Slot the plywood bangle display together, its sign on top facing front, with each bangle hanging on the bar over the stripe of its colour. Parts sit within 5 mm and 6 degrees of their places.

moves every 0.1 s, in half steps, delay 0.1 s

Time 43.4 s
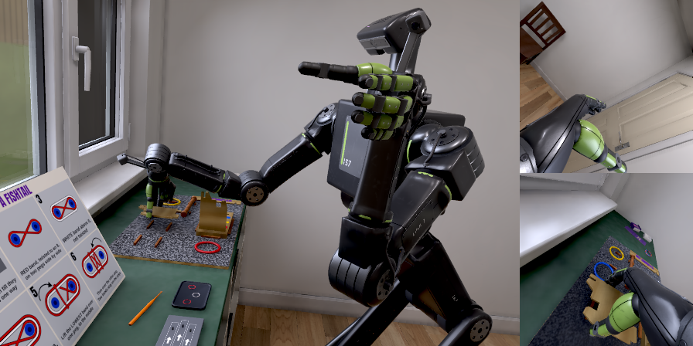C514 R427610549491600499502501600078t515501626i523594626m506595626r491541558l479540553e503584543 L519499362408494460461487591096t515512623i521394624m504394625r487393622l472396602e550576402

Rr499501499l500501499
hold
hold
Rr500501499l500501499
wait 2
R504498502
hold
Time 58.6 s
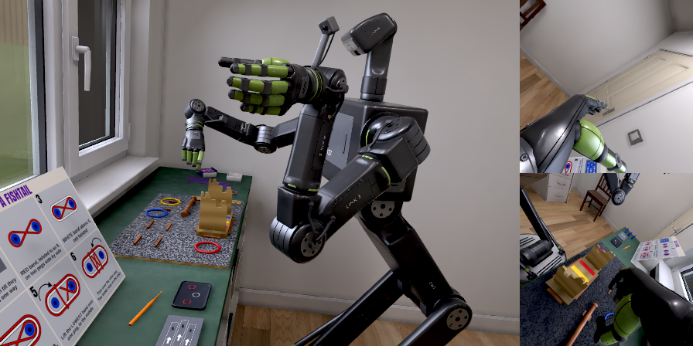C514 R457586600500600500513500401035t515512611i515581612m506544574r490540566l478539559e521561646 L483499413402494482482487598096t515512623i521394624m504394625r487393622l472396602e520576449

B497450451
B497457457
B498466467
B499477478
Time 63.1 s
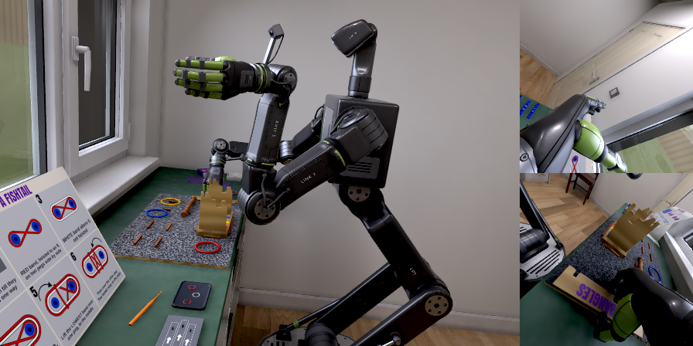C514 R470626628499600499495499400025t517519607i517572608m506544571r490540563l479539557e541578666 L463499457400494498499487599096t515512623i521394624m504394625r487393622l472396602e508576482

R500478500t500505498i501493497m500500497r500500497l501501498
R500468500t500506498i501492497m500500497r500500497l501501498
R502464499
R502458499m500500497r500501497l500500498
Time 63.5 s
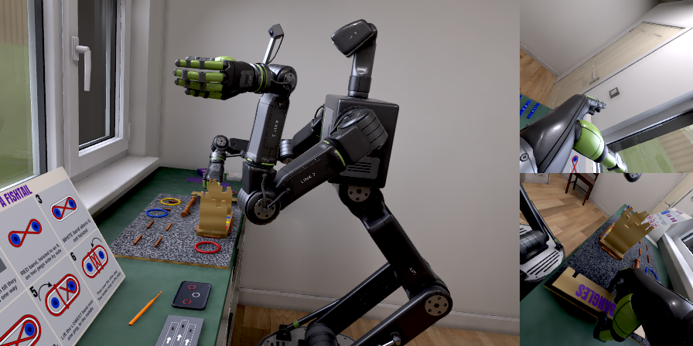C514 R470620628499600499495499400025t517519607i517572608m506544567r491540559l479540554e541577667 L463499457400494498499487599096t515512623i521394624m504394625r487393622l472396602e508576482

R502456499
R502472499m500500497l500501498
R502488499
Rm500501498r499501499l500501499
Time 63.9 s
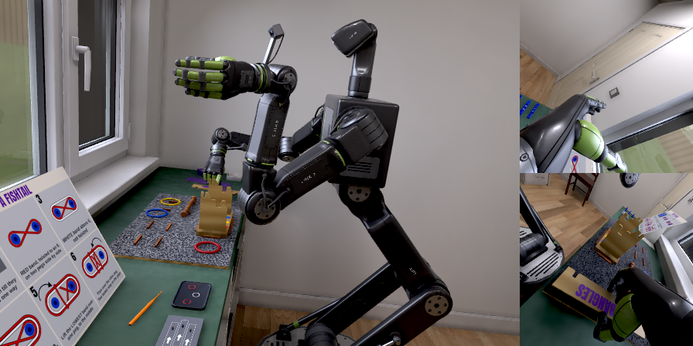C514 R470615628499600499495499400025t517519607i517572608m506544564r491541557l479541552e540575668 L463499457400494498499487599096t515512623i521394624m504394625r487393622l472396602e508576482

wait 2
Rr500502499l500501499 Lr500502500
Li501500500m501500500r500520501l501508504
Li502500500m502500500r501551487l503537506
Li502500500r502562457l507561486
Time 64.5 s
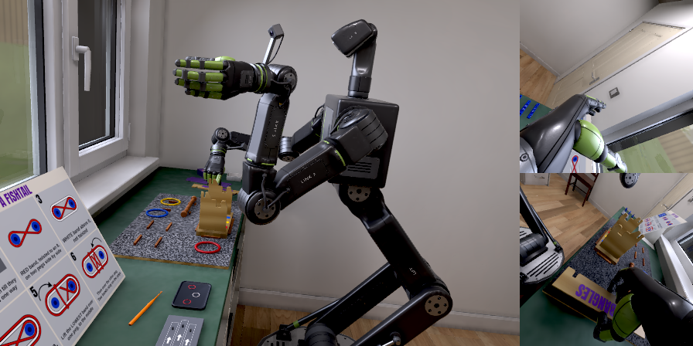C514 R470615628499600499495499400025t517519607i517572608m506545563r490543556l478542550e540575668 L463499457400494498499487599096t515512623i522395624m505394625r487407623l472401605e508576482

Lr502541448l506553460
Lr502514463l504526456
Lr501501487l500503474
Ll500500492
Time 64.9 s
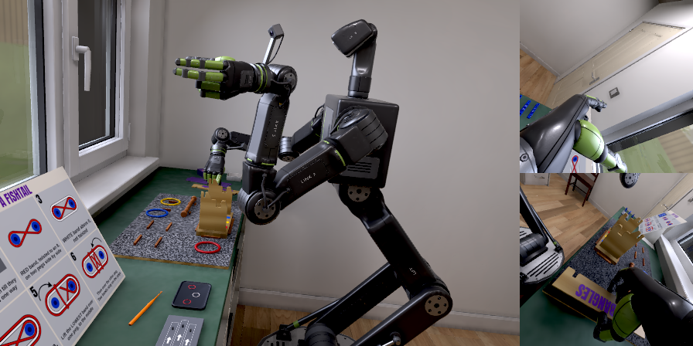C514 R470615628499600499495499400025t517519607i517572608m506545563r490543556l478542550e540575668 L463499457400494498499487599096t515512623i523394624m506394625r490460570l479462567e508576482

R501494498501498502500 Lt500495501i500507501m500506500r500500496l500499495
R501478487506492505500 Lt500488501i500515501m500512500
R502458477512484507500 Lt500487501i501514501m500512500
R502434462520474511500 Lt500487500i501511500m500512500
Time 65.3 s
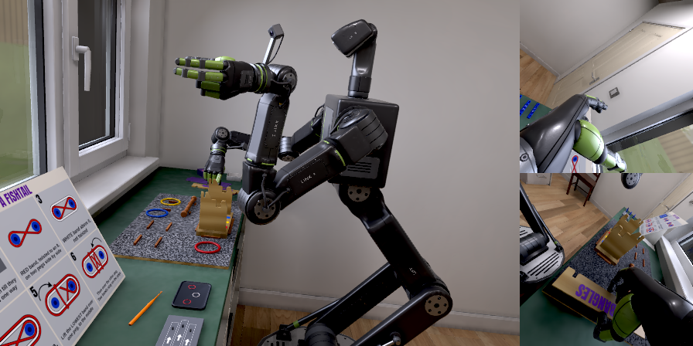C514 R470613627498600501498501400025t517519607i517572608m506545563r490543556l478542550e540575668 L463499457400494498499487599090t515507624i523403626m506400625r490460567l478461560e508576482

R501416454525466516500 Lt500488500i500511500m500512500
R502414449526466517500 Lt500487500i500511500m500512500
R504420449526468519500 Lt500487500i500511500m500512500
R504426449529468521500e447458484 Lt500489500i500512500m500512500
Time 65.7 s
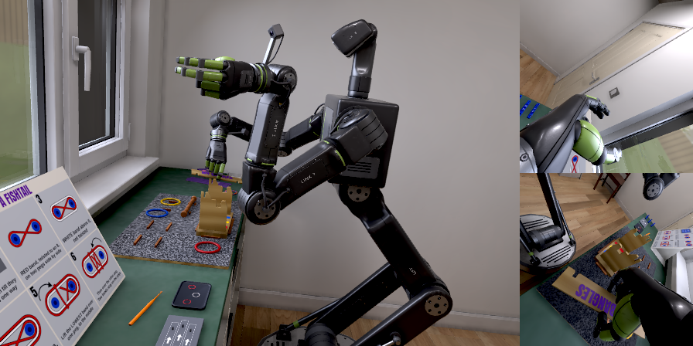C514 R470597619485598516519519404025t517519607i517572608m506545563r490543556l478542550e531569666 L463499457400494498499487599058t515490624i524418626m506416625r490460566l478461560e508576482

R503428447529468521500e444444485 Lt500490500i500512500m501512500
R504434449527468521500e448438486 Lt500491500i500506500m501510500
R504442449527470521500e451436483 Lt500496500i500504500m500505500
R504448449526472524500e454434478 Lt500497500m500503500
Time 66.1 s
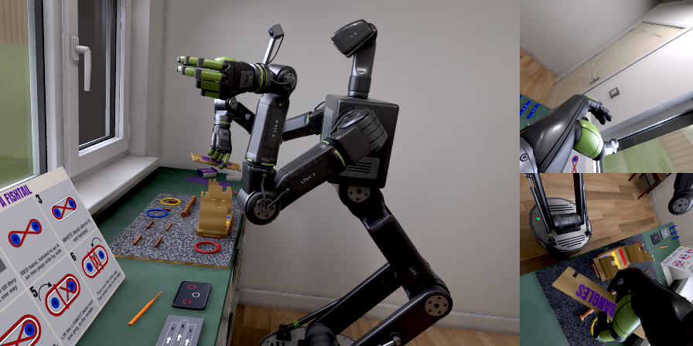C514 R469580607461587532537546419025t517519607i517572608m506545563r490543556l478542550e517555662 L463499457400494498499487599029t515476624i524432626m507432625r490460566l478461560e508576482

R505454446526472524500e455432474 Li500503499
R505462446526472526500e457430467 Lt500493499i499505499m500505499r500499499l501500499
R505466444527472528500e459430460 Lt500498499i500501499m500502499r500499500l501500500
R503474445525474528500e464442456 Lt500499500i500499500m500499500
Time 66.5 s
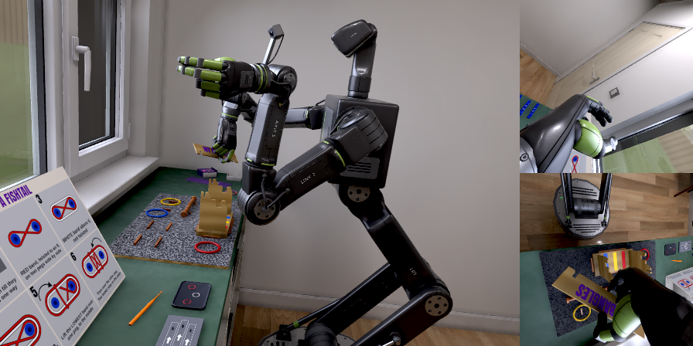C514 R469572597442572538541566437025t517519607i517572608m506545563r490543556l478542550e510543657 L463499457400494498499486599024t515473624i524435625m507434625r490460566l478461560e508576482

R503482447524474526500e468456453 Lr500500501
R504488449524474526500e471454450
R505496451525474528500e475462449
R505502451523474531500
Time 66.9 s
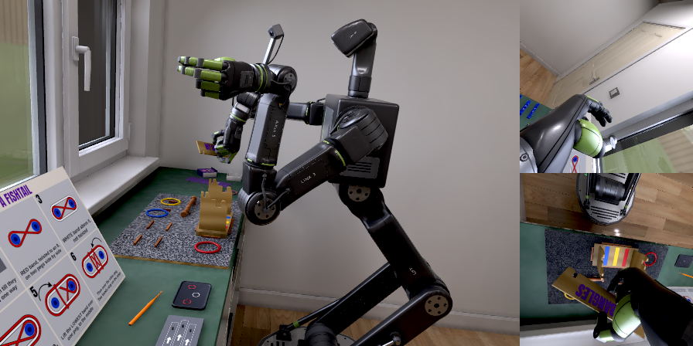C514 R469566584420547536534586462025t517519607i517572608m506545563r490543556l478542550e501530644 L463499457400494498499486599023t515472624i524434625m507433625r490460566l479461560e508576482

R505510451523472531500
R505512451523472531500
R503518453522474531500
R502522458519476530500
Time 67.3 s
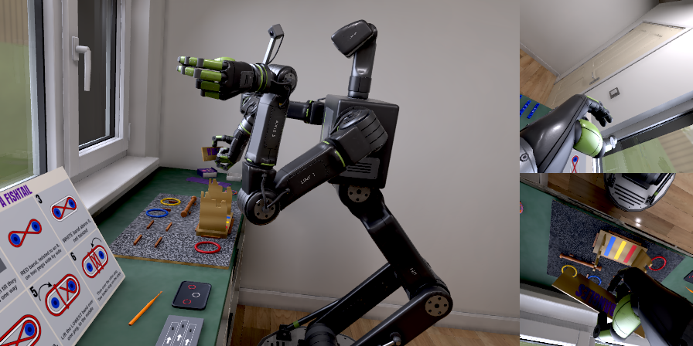C514 R468568572405521524518597485025t517519607i517572608m506545563r490543556l478542550e497529632 L463499456400494498499486599023t515472624i524434625m507433625r490460566l479461560e507576481

R502528462518476526500
R499538473514482519500
R496548485508488512500
R494550495504494505500
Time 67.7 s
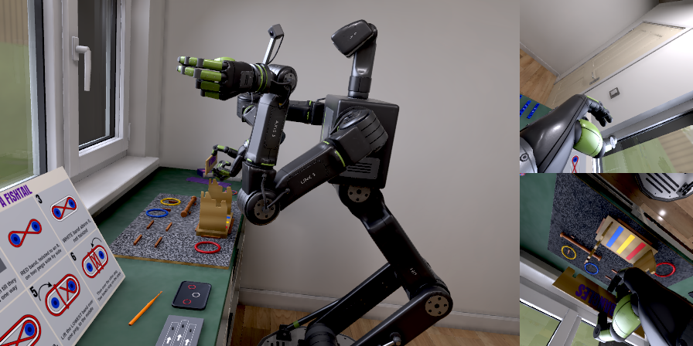C514 R467575564401502511502600499025t517519607i517572608m506545563r490543556l478542550e495533624 L463499456400494498499486599023t515472624i524434625m507433625r490460566l479461560e507576481

R494542502501498502500
R499524502
hold
R502500501
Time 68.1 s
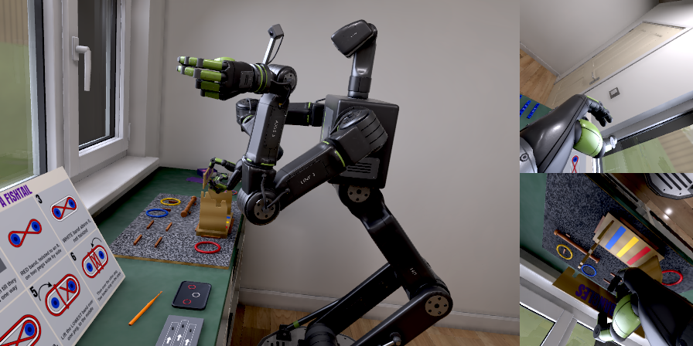C514 R466582564400500509500600499025t517519607i517572608m506545563r490543556l478542550e495536623 L463499457400494498499486599023t515472624i524434625m507433625r490460566l479461560e507576481

hold
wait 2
R503496503 L504496505
L506494505
R501498504
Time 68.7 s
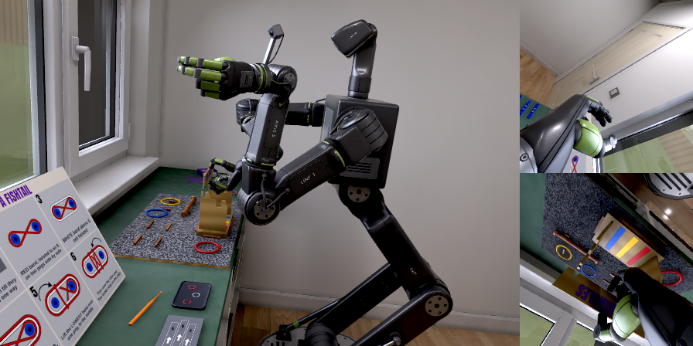C514 R466583564400500509500600499025t517519607i517572608m506545563r490543556l478542550e495536624 L463499457400494498499486599023t515472624i524434625m507433625r490460566l479461560e507575482

R501498504 L503496503
hold
hold
R505504503501502502500
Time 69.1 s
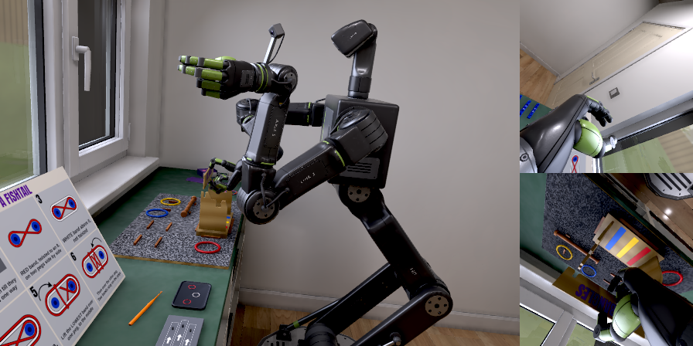C514 R466583564400500509500600499025t517519607i517572608m506545563r490543556l478542550e495536624 L464499457400494498499486599023t515472624i524434625m507433625r490460566l479461560e507575482

R507512504
R505516503
R503516503
R502516501
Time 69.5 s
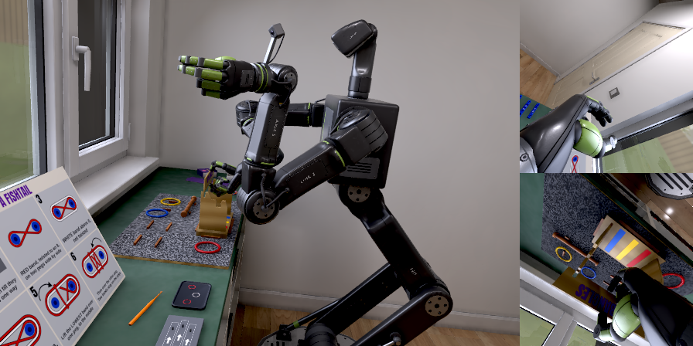C514 R467585564401499510499600500025t517519607i517572608m506545563r490543556l478542550e495538623 L464499457400494498499486599023t515472624i524434625m507433625r490460566l479461560e507575482

R502514501
R502508501
hold
hold
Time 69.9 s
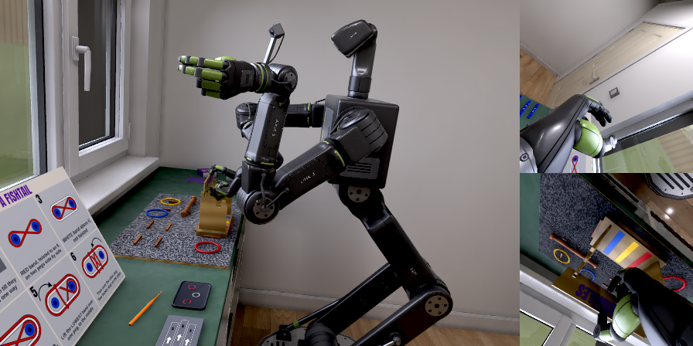C514 R467588564401499510499600500025t517519607i517572608m506545563r490543556l478542550e495540623 L464499457400494498499486599023t515472624i524434625m507433625r490460566l479461560e507575482

R501502502
R501506502
R501508502
R502508501
R502510501
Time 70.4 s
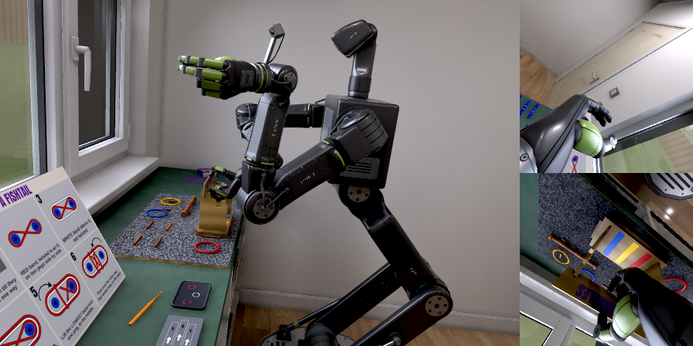C514 R467590564401499510499600500025t517519607i517572608m506545563r490543556l478542550e495541623 L464499457400494498499486599023t515472624i524434625m507433625r490460566l479461560e507575482

R502512501
R502514501
R502514501
R501508502
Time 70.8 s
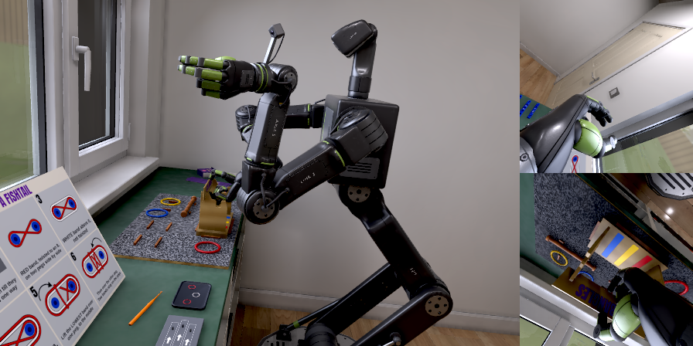C514 R467593564401499510499600500025t517519607i517572608m506545563r490543556l478542550e496543622 L464499457400494498499486599023t515472624i524434625m507433625r490460566l479461560e507575482

R501502502
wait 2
Rt500503499i500496499
Rt500500499i500499500
Rt498498500i500502500
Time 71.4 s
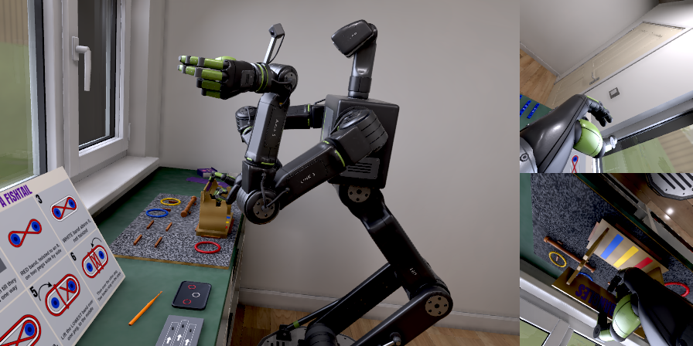C514 R467594564401499510499600500025t517518608i517572608m506545563r490543556l478542550e496543622 L464499457400494498499486599023t515472624i524434625m507433625r490460566l479461560e507575482

Rt500495502i500505500
Rt499493507i499511507m500499503r500499502l500499501
Rt500493508i499508507m500499507r500497504l501498505
Rt499496505i499507507m500498507r500499505l500499504
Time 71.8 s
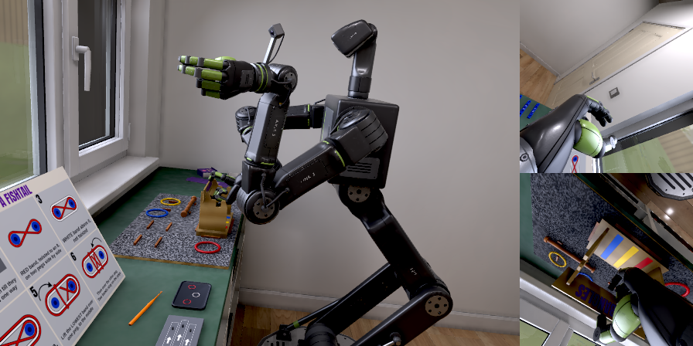C514 R467594564401499510499600500035t516512612i516580612m506544564r490542557l478541551e496543622 L464499457400494498499486599023t515472624i524434625m507433625r490460566l479461560e507575482

Rt498498502m500500506r500499503l501498504
Rt499499500i499501501m500500505r500500502l500499504
Rr500500502l501499504
R511498501r500500502l500500503
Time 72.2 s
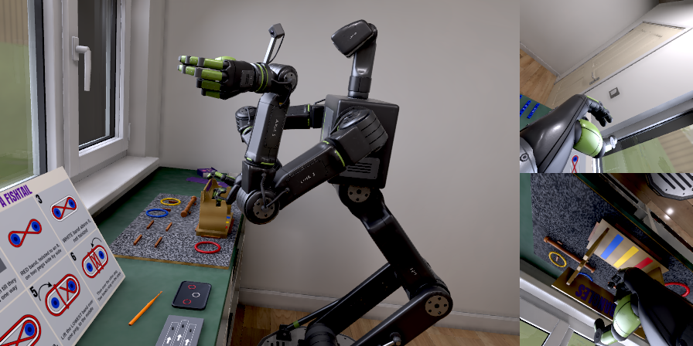C514 R467594564401499510499600500040t515509615i515584617m506543573r490541561l478539557e496543622 L464499457400494498499486599023t515472624i524434625m507433625r490460566l479461560e507575482

R525496499r500500502
R541494498r500500502l500500501
R553490497r500500502
R555486495r500500502
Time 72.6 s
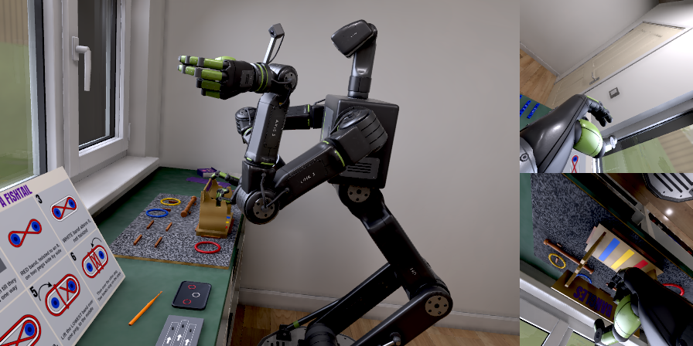C514 R473593564401499510499600500040t515509615i515584616m506543574r490541564l478539559e496545620 L464499457400494498499486599023t515472624i524434625m507433625r490460566l479461560e507575482

R548484494
R535488498r500499501
R517494501
hold
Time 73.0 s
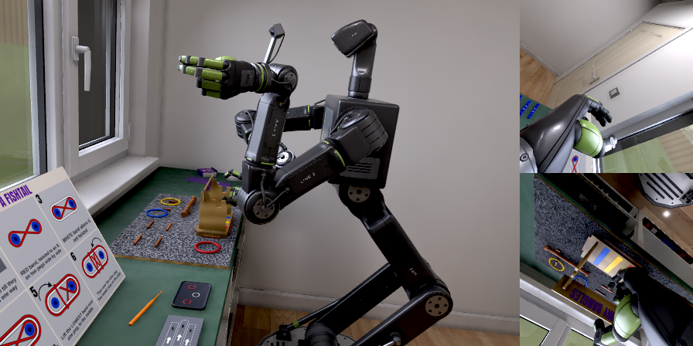C514 R482591563400499510499600500040t515509615i515584616m506543574r490540566l478539559e496546616 L464499457400494498499486599023t515472624i524434625m507433625r490460566l479461560e507575482

hold
R504508520t501504496i501495492e501496510 L483508520496506493500
R505518540t502513491i502489491 L460522541492514486500
R503524555i502489493 L444530558488518479500
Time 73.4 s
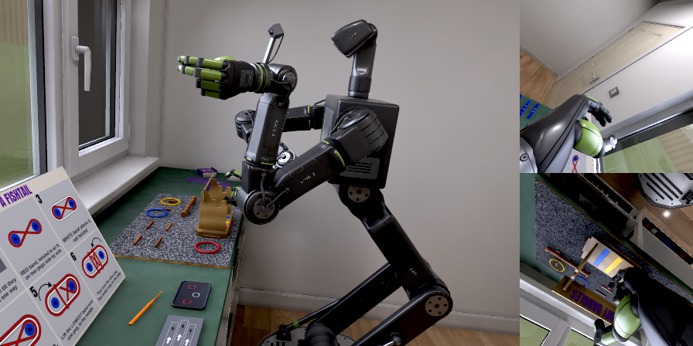C514 R482592565401499510499600500035t515512613i516580612m506543574r490540566l479539559e496546619 L461501459400497502502488599023t515472624i524434625m507433625r490460566l479461560e508576483

R503526560t501509495i501490498 L435536564486522475500
R504522549t501509499i500495500 L436538568486522475500e503506510
R504516534i500495500 L439540570485524475500
R504508520t499497500i500499500 L443544571485524475500
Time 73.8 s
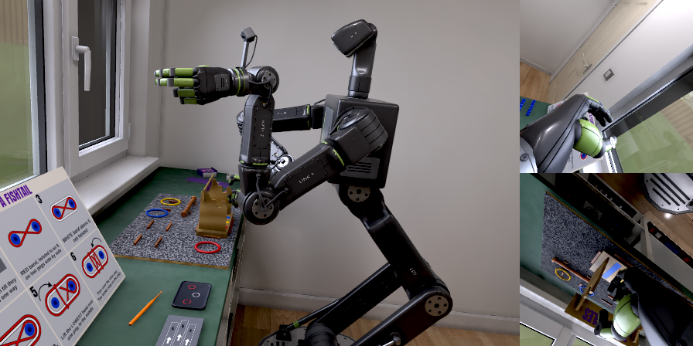C514 R482598576401499510499600500016t517526607i517569608m506543574r490540566l479539559e498547628 L447510474403516516516497599023t515472624i524434625m507433625r490460566l479461560e508577485

Rt500498499i501495499m500500498r500501498l500500498 L446546572485524475500
Rt500500499i500498500m500500501r500501500l501500500 L451546575485524475500
Rt501503500m500500501r500500501l500500501 L456548579483526476500
Rt500501500 L463548580483526478500e498498499
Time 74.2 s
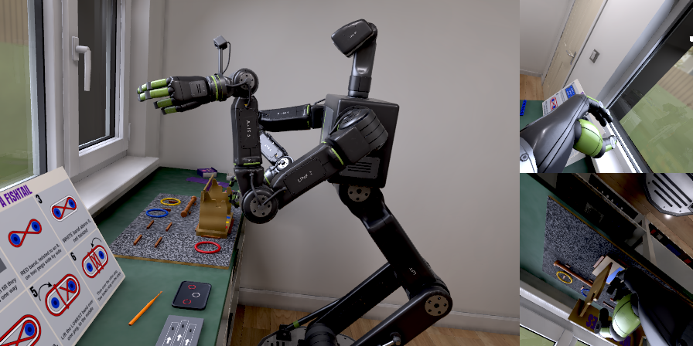C514 R482599578401499510499600500014t517526606i517565608m506543573r490541565l479539559e498547629 L435522490412537530534504594023t515472624i524434625m507433625r490460566l479461560e507578490

Rt500501500i500497499m500500499r500500499l500500499 L465550581483526478500e497492482
Rt500502500i500500499m500501500r499500500l501500500 L471554581483526476500e495492491
Ri500498499r500500499 L480556581483526476500e495496510
Ri500501500m500500501r500500501 L485556585481528478500e495496510
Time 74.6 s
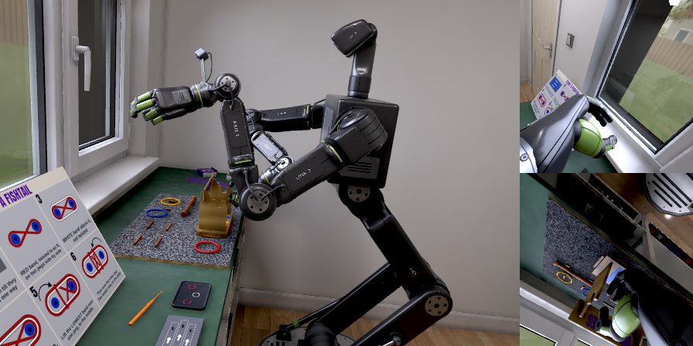C514 R482599578401499510499600500012t517527606i518564607m506543573r490540566l479539559e498547629 L429533506425554539550508586023t515472624i524434625m507433625r490460566l479461560e507577488

Ri500501501 L490556586481528478500e493490498
L495560583481528478500e494490502
L501560581481528478500e495496512
L506560584482528480500e491490505
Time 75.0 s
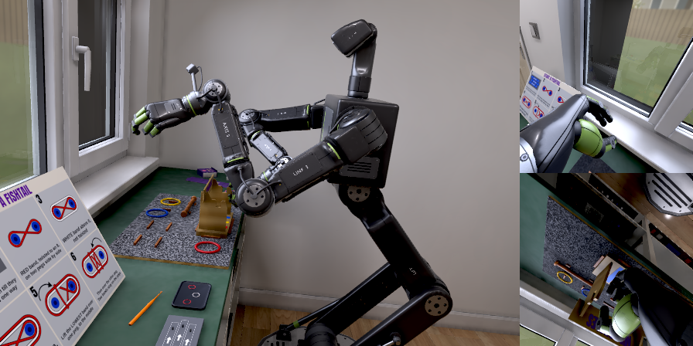C514 R482598578401499510499600500011t517528606i518566608m506543574r490540566l479539560e498547629 L427549526447573543570509571023t515472624i524434625m507433625r490460566l479461560e505575490

L510562585482528480500e490486503
L515562579482528480500e488482501
L518562582482530480500e486478502
L519562580482528482500e483476507
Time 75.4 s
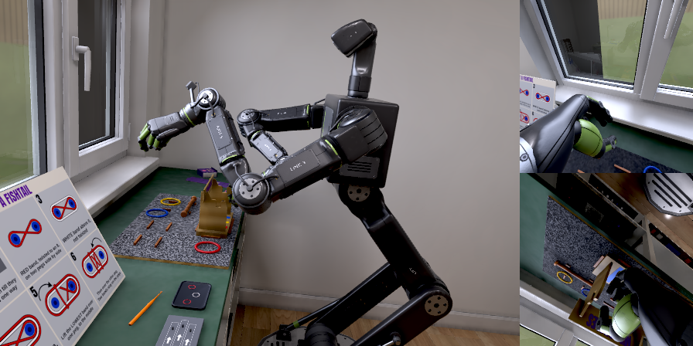C514 R482599578401499510499600500011t517528606i518566608m506543574r490540566l479539560e498547629 L430564544468586541585506553023t515472624i524434625m507433625r490460566l479461560e503571490

L521564579482528482500e482474511
L523566579480528483500e484480525
L525566578480528483500
L526566576480528483500
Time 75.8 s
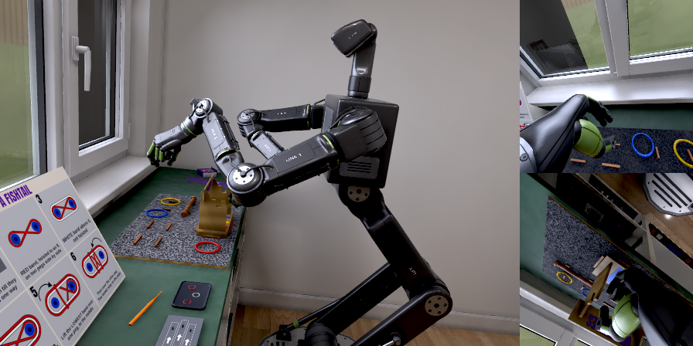C514 R482599578401499510499600500011t517528606i518566608m506543574r490540566l479539560e498547629 L435579561489594532594500534023t515472624i524434625m507433625r490460566l479461560e500568496

L526568576480528483500
L526570576481528485500
L526570576479528485500
L527572573479528485500e493474562
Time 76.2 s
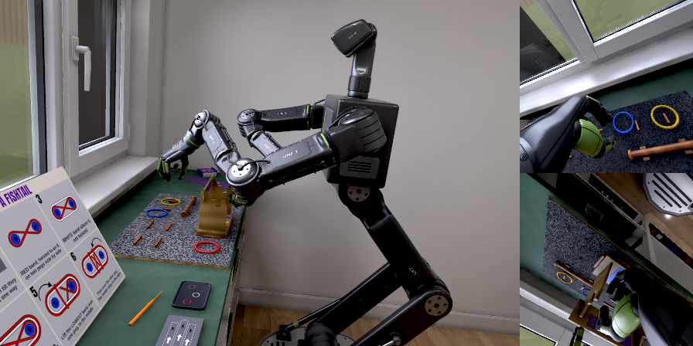C514 R482599578401499510499600500011t517528606i518566608m506543574r490540566l479539560e498547629 L441595577507598518599491514023t515472624i524434625m507433625r490460566l479461560e500567510

L526568569480528487500e488456558
L520554555482522489500e494460552
L513538538490516493500e498474544
L507518517495508497500e500486523
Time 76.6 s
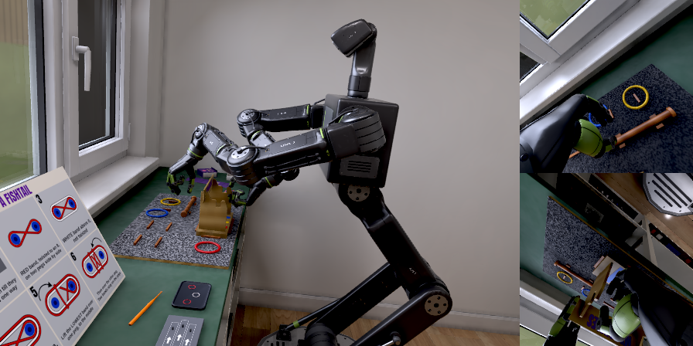C514 R482599578401499510499600500011t517528606i518566608m506543574r490540566l479539560e498547629 L446608590518598501598482497023t515472624i524434625m507433625r490460566l479461560e498560522

L503502503
hold
hold
hold
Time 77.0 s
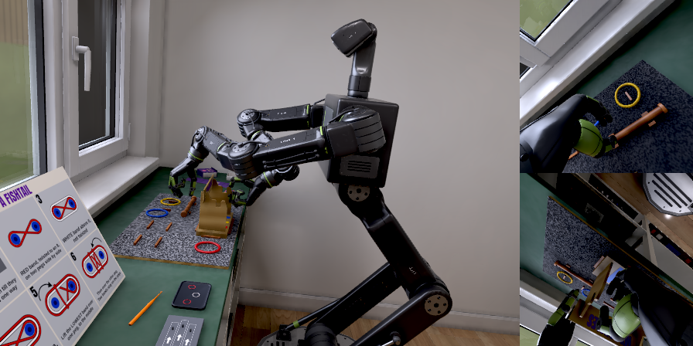C514 R482599578401499510499600500011t517528606i518566608m506543574r490540566l479539560e498547629 L446610592519598499598481495023t515472624i524434625m507433625r490460566l479461560e498559523

hold
R501498498 L501498496
R501498496
L503498495
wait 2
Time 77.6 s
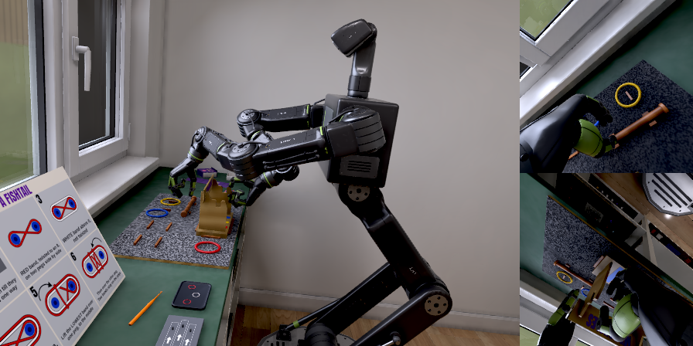C514 R482599578401499510499600500011t517528606i518566608m506543574r490540566l479539560e498547629 L446610591519598499598481495023t515472624i524434625m507433625r490460566l479461560e498559522

hold
L509518502499500498500e499498504
L516538506498498499500e501500510
L516540504e500500508
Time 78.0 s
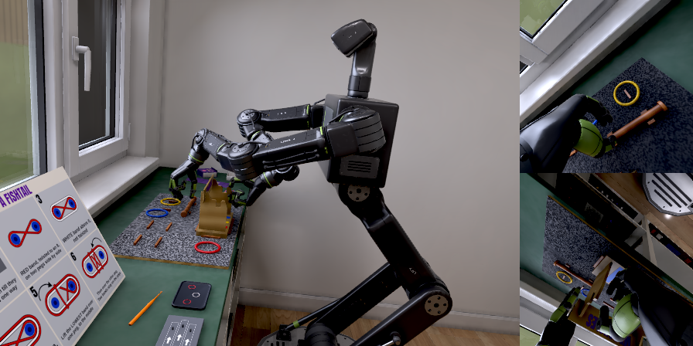C514 R482599578401499510499600500011t517528606i518566608m506543574r490540566l479539560e498547629 L447613591520598499598480496023t515472624i524434625m507433625r490460566l479461560e498559522

L511534503e500498506
L506528498e501502504
L504522499499500498500
L501512498
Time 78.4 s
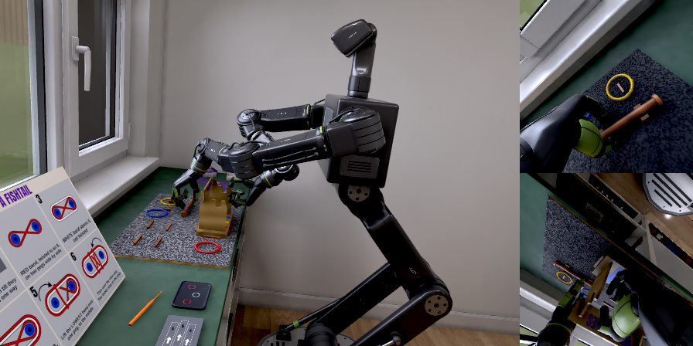C514 R482599578401499510499600500011t517528606i518566608m506543574r490540566l479539560e498547629 L449621592520598498598480497023t515472624i524434625m507433625r490460566l479461560e498559523

hold
hold
Lt500495500i500503500m500505500
hold
Lt500495500i500504500m500505500
